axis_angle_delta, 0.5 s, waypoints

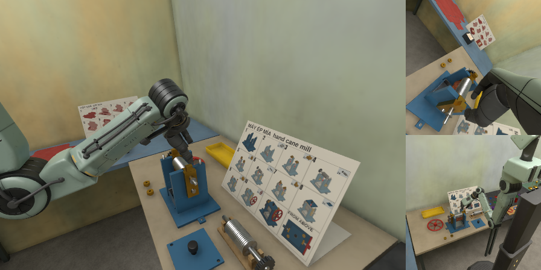R 515 39 235, 34 -4 -94, 12 99 0, 15, tips 20 32 148, 21 80 150, 8 52 89, -13 49 80. Base. Camera 261 -510 553, 47 79 -38, 83 -54 -10

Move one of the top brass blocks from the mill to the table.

position: 0.0 0.1 -3.6; rotation: 0.01 0.01 1.00 0.5; gripper: 1.4; thumb: -0.1 0.1 0.1; index: 0.0 0.0 0.1; middle: 0.0 0.0 0.0; ring: 0.0 0.0 0.0
base: 0.0 0.0 0.0
